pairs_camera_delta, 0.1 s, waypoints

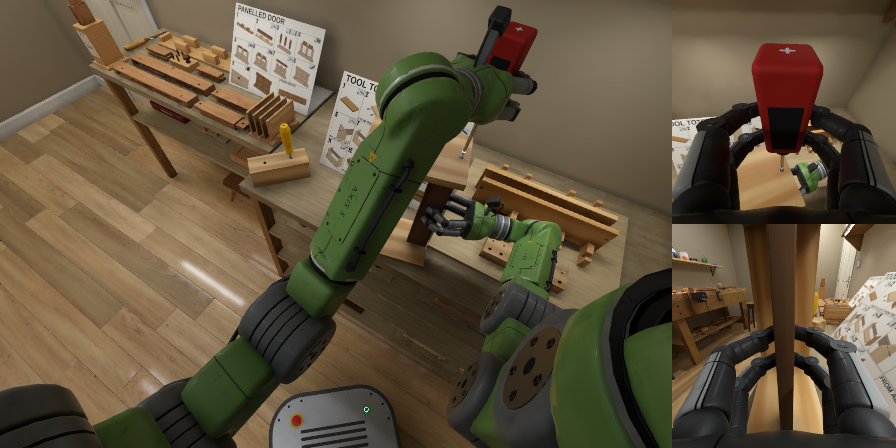R 227 -37 750, -94 -27 18, 33 -79 52, 9, tips 18 -12 145, 18 13 146, -18 13 146, -18 -12 145. L 244 -216 471, 64 -40 66, 74 55 -38, 35, tips 19 25 146, 18 -25 145, -18 -25 145, -18 25 146. Base. Camera 1559, 0 -56 -83

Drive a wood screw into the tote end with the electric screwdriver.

R: position x=+0 y=-1 z=+0 rotation rx=+0.1 ry=+0.7 rz=-0.2 grip=-9 thumb thumb_x=+0 thumb_y=+34 thumb_z=-22 index index_x=+0 index_y=-47 index_z=-37 middle middle_x=+0 middle_y=-46 middle_z=-36 ring ring_x=+0 ring_y=+45 ring_z=-35 | L: position x=+1 y=+4 z=+9 rotation rx=-1.0 ry=-0.7 rz=+0.6 grip=-15 thumb thumb_x=-1 thumb_y=-37 thumb_z=-18 index index_x=-1 index_y=+51 index_z=-33 middle middle_x=-1 middle_y=+49 middle_z=-30 ring ring_x=-1 ring_y=-50 ring_z=-31 | base forward=+0 left=+0 turn_left=+0.0
